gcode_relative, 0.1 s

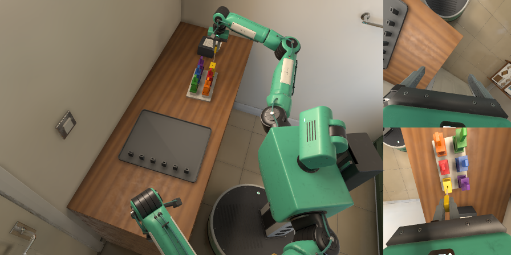R 235 -818 1056, 0 0 -100, 94 -34 0, 11. L 618 117 1092, 0 0 -100, 0 100 0, 110. Base. Camera 558 349 2052, -11 -54 -84, -99 11 6

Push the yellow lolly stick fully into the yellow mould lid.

T1 G91 G1 X0.1 Y-0.4 Z-3.2 A0.0 B0.0 C0.0 S0.1
